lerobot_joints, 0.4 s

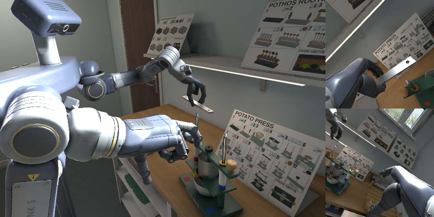R joints 80 62 -20 112 94 -100 -5, 380 -349 440, 36 24 -90, 84 34 43, 96, tips 15 -12 123, 24 105 124, 7 106 126, -10 40 66, -21 39 60. L joints 34 93 -67 96 58 -103 71, 538 155 362, 1 0 -100, -95 -32 -1, 18, tips 15 -31 124, 24 -64 125, 7 -63 126, -10 -43 56, -22 -42 51. Torso joints 709. Base. Camera 358 -678 675, 3 93 -37, 100 -6 -6
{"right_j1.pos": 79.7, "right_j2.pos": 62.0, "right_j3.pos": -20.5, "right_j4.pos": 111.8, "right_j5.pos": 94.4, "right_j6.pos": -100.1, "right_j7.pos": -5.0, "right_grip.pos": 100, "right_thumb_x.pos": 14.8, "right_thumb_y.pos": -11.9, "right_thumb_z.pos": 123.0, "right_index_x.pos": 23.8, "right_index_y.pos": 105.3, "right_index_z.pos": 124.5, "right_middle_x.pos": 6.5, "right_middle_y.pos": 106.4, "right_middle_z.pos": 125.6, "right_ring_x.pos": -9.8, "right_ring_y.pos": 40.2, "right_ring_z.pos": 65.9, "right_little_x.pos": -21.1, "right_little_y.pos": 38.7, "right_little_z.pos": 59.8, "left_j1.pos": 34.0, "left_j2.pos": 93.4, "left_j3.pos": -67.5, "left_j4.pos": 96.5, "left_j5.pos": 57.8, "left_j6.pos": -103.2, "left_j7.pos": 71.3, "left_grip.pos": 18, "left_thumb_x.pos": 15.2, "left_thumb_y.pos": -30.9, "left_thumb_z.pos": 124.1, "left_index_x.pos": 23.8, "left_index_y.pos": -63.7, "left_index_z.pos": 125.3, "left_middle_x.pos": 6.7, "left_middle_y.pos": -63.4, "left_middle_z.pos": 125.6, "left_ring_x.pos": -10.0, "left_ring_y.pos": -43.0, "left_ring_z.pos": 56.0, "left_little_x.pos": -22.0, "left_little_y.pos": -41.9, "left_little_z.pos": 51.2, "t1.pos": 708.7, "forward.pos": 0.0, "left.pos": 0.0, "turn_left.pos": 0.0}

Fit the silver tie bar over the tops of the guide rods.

{"right_j1.pos": 79.7, "right_j2.pos": 61.9, "right_j3.pos": -20.5, "right_j4.pos": 111.7, "right_j5.pos": 94.4, "right_j6.pos": -100.2, "right_j7.pos": -5.0, "right_grip.pos": 100, "right_thumb_x.pos": 14.9, "right_thumb_y.pos": -12.0, "right_thumb_z.pos": 123.0, "right_index_x.pos": 23.8, "right_index_y.pos": 105.5, "right_index_z.pos": 124.4, "right_middle_x.pos": 6.5, "right_middle_y.pos": 106.6, "right_middle_z.pos": 125.6, "right_ring_x.pos": -9.9, "right_ring_y.pos": 40.3, "right_ring_z.pos": 65.1, "right_little_x.pos": -21.3, "right_little_y.pos": 39.1, "right_little_z.pos": 59.5, "left_j1.pos": 17.9, "left_j2.pos": 100.1, "left_j3.pos": -72.2, "left_j4.pos": 85.1, "left_j5.pos": 60.4, "left_j6.pos": -102.0, "left_j7.pos": 76.1, "left_grip.pos": 3, "left_thumb_x.pos": 15.9, "left_thumb_y.pos": -41.3, "left_thumb_z.pos": 121.1, "left_index_x.pos": 22.6, "left_index_y.pos": -59.5, "left_index_z.pos": 124.1, "left_middle_x.pos": 6.3, "left_middle_y.pos": -57.2, "left_middle_z.pos": 123.4, "left_ring_x.pos": -10.1, "left_ring_y.pos": -43.2, "left_ring_z.pos": 55.8, "left_little_x.pos": -21.3, "left_little_y.pos": -41.1, "left_little_z.pos": 50.8, "t1.pos": 709.1, "forward.pos": 0.0, "left.pos": 0.0, "turn_left.pos": 0.0}
